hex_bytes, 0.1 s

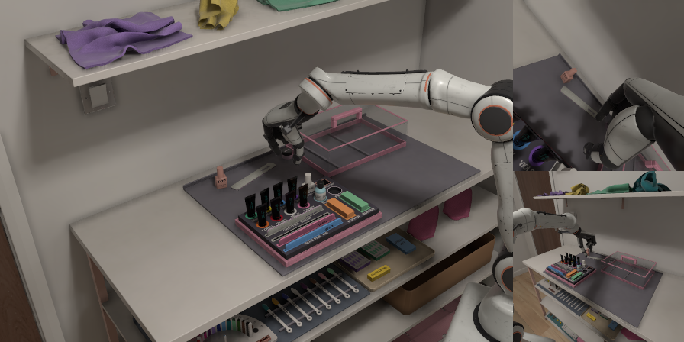R 47 802 1387, 12 97 19, -70 -5 71, 30, tips 21 31 177, 21 102 178, 9 62 105, -14 57 94, -30 55 84. Base. Camera 931, -2 52 85, 100 5 0

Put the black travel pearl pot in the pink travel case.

7288E28968167A87D8C6F800800800800800800800800800800800800800800800800800800
